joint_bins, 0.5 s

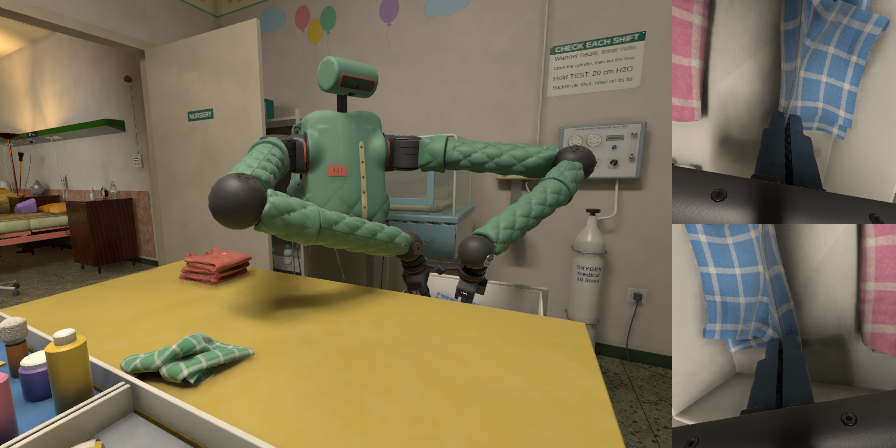R joints 79 15 -115 123 66 -46 62, 398 186 740, -20 42 -89, 73 -54 -42, 2. L joints 84 54 -118 124 89 -82 -65, 472 268 739, -43 16 -89, -62 67 42, 2. Torso joints 653. Base. Camera 1330 -298 1143, -97 20 -16, 21 98 -2

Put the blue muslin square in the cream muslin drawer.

136 124 120 129 111 106 146 0 122 131 135 129 111 153 130 0 129 128 128 128
